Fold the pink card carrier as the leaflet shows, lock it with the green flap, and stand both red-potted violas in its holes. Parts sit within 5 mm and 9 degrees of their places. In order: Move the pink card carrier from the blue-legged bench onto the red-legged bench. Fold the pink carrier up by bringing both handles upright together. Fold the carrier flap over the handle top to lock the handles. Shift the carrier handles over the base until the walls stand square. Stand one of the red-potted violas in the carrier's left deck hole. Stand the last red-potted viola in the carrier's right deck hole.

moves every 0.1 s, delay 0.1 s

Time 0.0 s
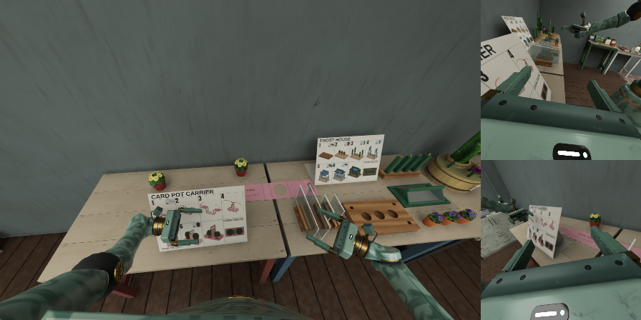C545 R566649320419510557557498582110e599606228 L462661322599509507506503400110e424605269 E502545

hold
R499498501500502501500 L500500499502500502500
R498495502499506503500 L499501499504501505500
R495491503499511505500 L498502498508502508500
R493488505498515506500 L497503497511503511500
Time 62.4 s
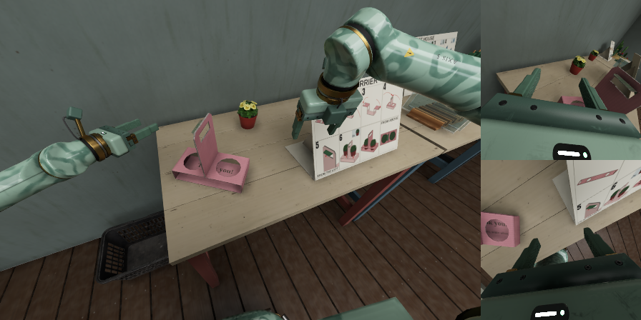C547 R549570340505597524599492511099e610533299 L428575359550515585586485452091e373558246 E489547

R538485495508491501500 L470478511492504506500e498484507
R546482494510490502500 L463472512488504509500e498471512
R550481493510489503500 L460471512486504510500
R546482494510490503500 L462473511487503510500
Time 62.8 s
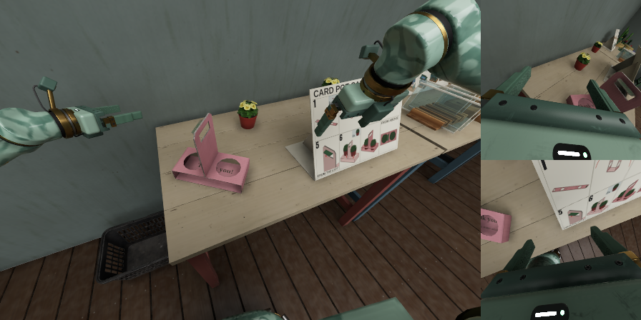C547 R566563338499593536597492523110e623532285 L415566364553530579585487448109e373554248 E489547

R536486495508492502500 L470480508490503508500
R524491497505495501500 L480486505493502505500
R511496498502497501500 L490494502
hold
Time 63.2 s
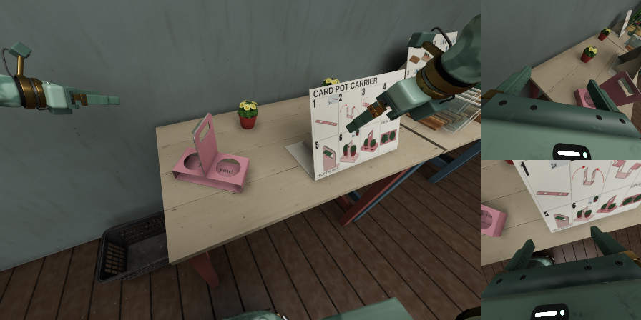C547 R579558337492589545594492532110e633534267 L404558367553545572584488446109e376544255 E489547

R500499500500500500500
R500499500
hold
hold
hold
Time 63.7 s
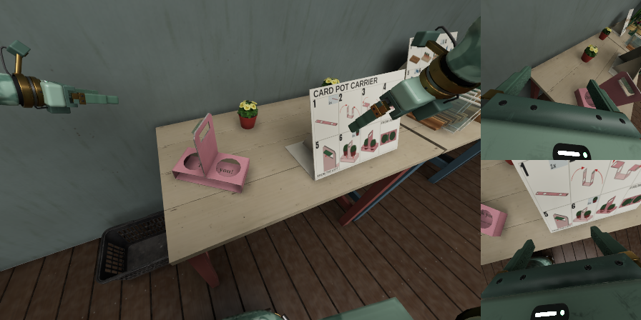C547 R579558337492589545594492532110e634534266 L403558367553545572584488447109e376543255 E489547

L501499499
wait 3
B500499500
B501495501
B502488503
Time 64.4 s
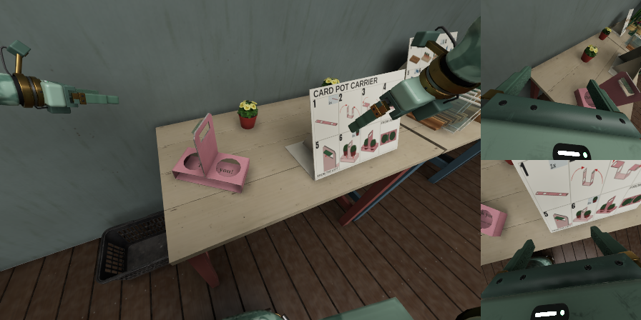C547 R579558337492589545594492532110e634534266 L404558367553545572584488447109e376543255 E489547

B504480504
B506473505
B507466507
B508459509
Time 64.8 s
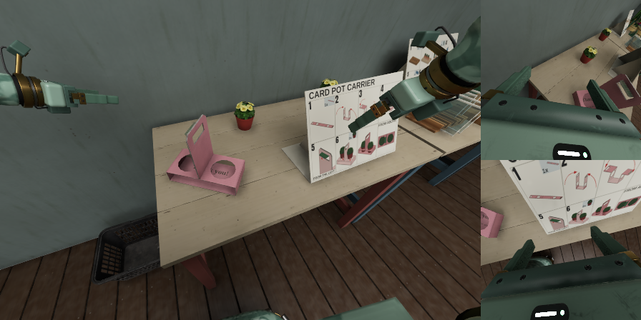C547 R579558337492589545594492532110e634534266 L404558367553545572584488447109e376543255 E489547

B509453510
B511448510
B512443511
B513438512
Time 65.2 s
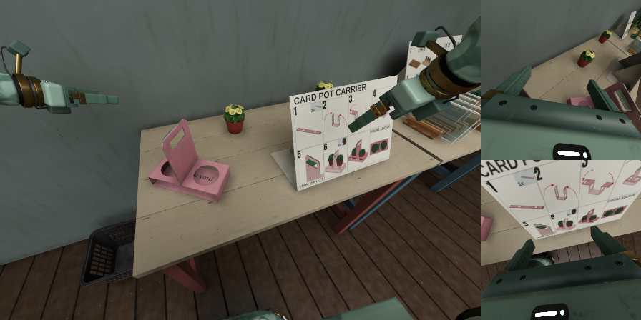C547 R579558337492589545594492532110e634534266 L404558367553545572584488447109e376543255 E489547

B513434514
B514431514
B515429514
B515428514
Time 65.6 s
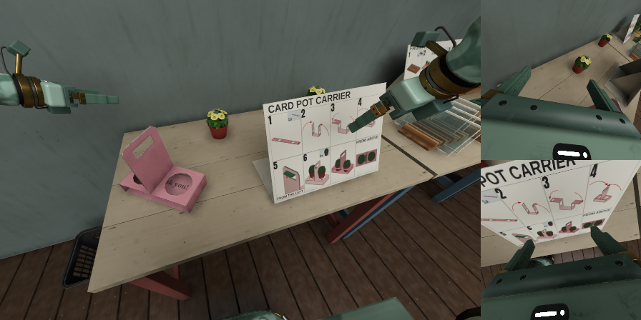C547 R579558337492589545594492532110e634534266 L404558367553545572584488447109e376543255 E489547

B515427515
B515427515
B515428515
B515430514
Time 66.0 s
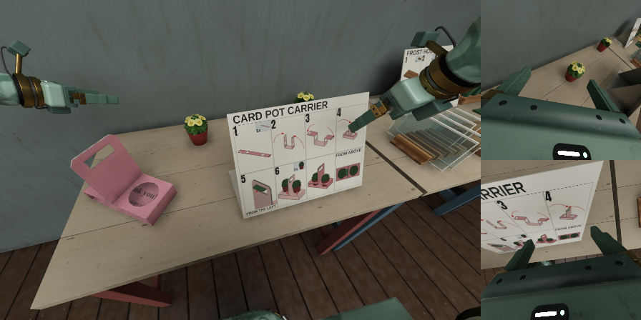C547 R579558337492589545594492532110e634534266 L404558367553545572584488447109e376543255 E489547

B514432514
B513435513
B513438513
B512443512
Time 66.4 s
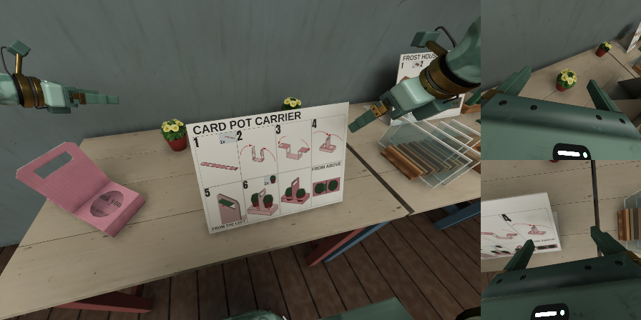C547 R579558337492589545594492532110e634534266 L404558367553545572584488447109e376543255 E489547

L499500500 B511448511
B509454509
B508460508
B506467506
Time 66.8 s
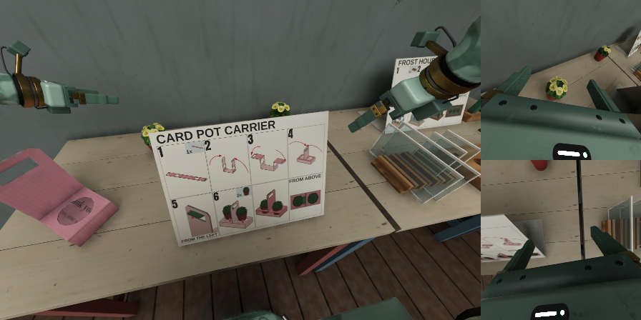C547 R579558337492589545594492532110e634534266 L403558367552545572584488447109e375543255 E489547

B505474505
B504481504
B503488503
hold
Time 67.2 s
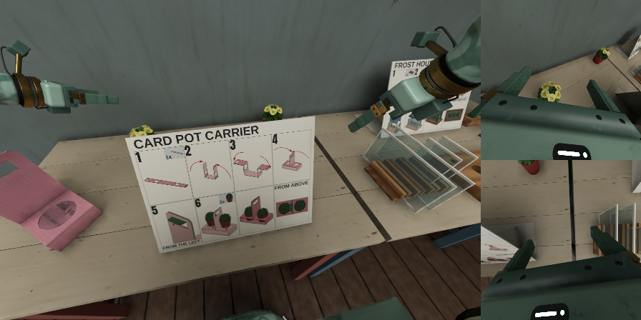C547 R579558337492589545594492532110e633534266 L403558367552545572584488447109e375543255 E489547

hold
hold
hold
hold
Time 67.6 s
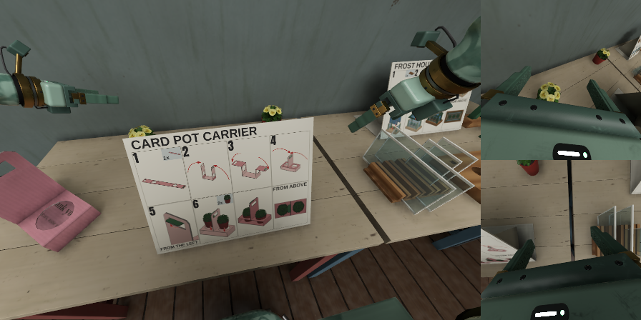C547 R579558337492589545594492532110e634534266 L404558367553545572584488447109e376543255 E489547

R496506507502499501500 L501504498500499501500
R490514515504497503500 L501509497500498501500
R484523524506495504500 L502516496499497502500
R481529531507494506500 L504519495498496503500
